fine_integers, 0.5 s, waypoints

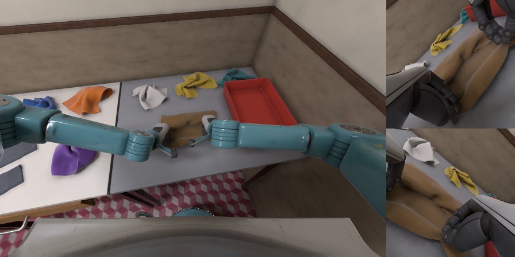R 441 -49 42, 1 6 -100, 100 5 2, 0, tips 15 42 123, 21 54 124, 4 53 124. L 425 104 14, 3 -8 -100, -100 7 -3, 1, tips 16 -40 122, 21 -55 124, 4 -58 124. Base. Head 0 57. Camera 143 0 555, 54 0 -84, 0 -100 0
44132,-4949,4154,-21427,-22579,-780,0,1536,4230,12261,2103,5387,12414,393,5344,12371,42523,10416,1378,21222,-22683,1165,123,1604,-4030,12188,2083,-5516,12356,422,-5789,12361,0,0,0,-5,9997

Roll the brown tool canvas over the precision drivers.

44404,-5049,4547,-21428,-22578,-779,11,1590,4799,12040,2061,4903,12233,401,5229,12323,42856,10435,2697,21216,-22680,1166,0,1604,-4430,12087,2071,-5287,12281,420,-5701,12381,-2,-9,0,1,9992
